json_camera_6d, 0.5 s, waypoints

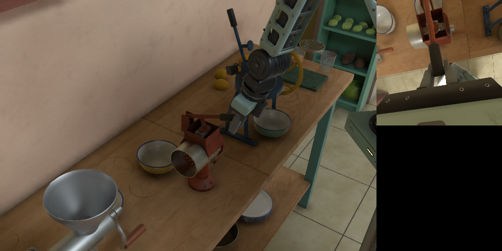R 129 1 1159, -26 66 70, 58 -47 66, 22. Camera 956, 2 -81 -59
{"arm": {"position": [0.129, 0.001, 1.159], "rotation": [-0.771, -0.580, 0.262, 0.581, -0.474, 0.662], "gripper": 0.022}}

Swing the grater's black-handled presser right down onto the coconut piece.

{"arm": {"position": [0.124, 0.009, 1.167], "rotation": [-0.765, -0.588, 0.264, 0.586, -0.464, 0.664], "gripper": 0.018}}
